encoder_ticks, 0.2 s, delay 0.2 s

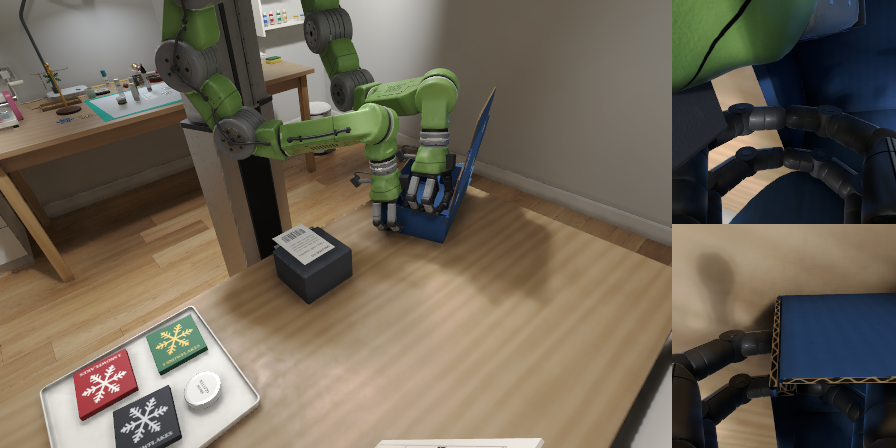R joints -16 -24 39 86 141 109 70, 438 -112 14, 21 0 -98, 0 100 0, 5, tips 18 -10 128, 18 11 129, -18 11 129, -18 -10 127. L joints -30 21 7 80 153 115 68, 515 -111 72, 11 -29 -95, 29 92 -24, 0, tips 19 6 129, 18 -6 127, -18 -6 130, -18 6 130. Torso joints 754. Base. Camera 666 -798 554, -40 70 -59, 89 46 -6
1870,1776,2497,3025,3658,3289,2844,5,18,-10,128,18,11,129,-18,11,129,-18,-10,127,1705,2289,2124,2959,3789,3355,2822,0,19,6,129,18,-6,127,-18,-6,130,-18,6,130,754,0,0,2048

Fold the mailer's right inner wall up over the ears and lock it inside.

1861,1780,2493,3018,3644,3287,2857,0,18,-8,127,18,8,127,-18,7,127,-18,-4,125,1766,2223,2187,3043,3726,3487,2703,42,19,29,132,18,-29,131,-18,-29,131,-18,29,131,754,0,0,2048
